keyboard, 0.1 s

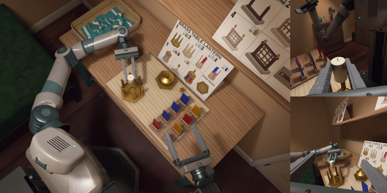R 150 969 227, -34 7 94, 88 36 30, 128. L -76 1163 566, 18 26 -95, -98 0 -18, 36. Base. Camera 2166, 0 93 37, 100 0 0

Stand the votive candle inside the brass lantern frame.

L> x7
